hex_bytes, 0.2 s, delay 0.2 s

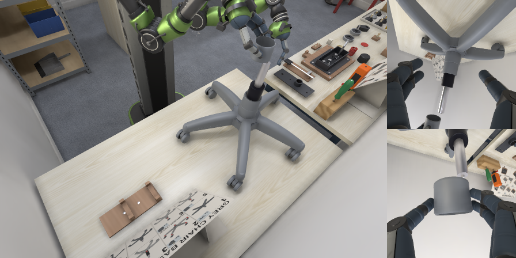R 218 385 563, 68 67 -29, 39 0 92, 56, tips 0 -35 145, 12 37 146, -12 38 147. L 341 579 777, -37 64 -68, 92 14 -37, 95, tips 0 57 146, 12 -56 147, -12 -55 147. Base. Camera 855, 4 83 56, 100 -4 0

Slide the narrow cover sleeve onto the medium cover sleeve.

8B88158C3800800800ABF8008008008008008008008008008008008008008008003D8800800800800800800800800800800800800
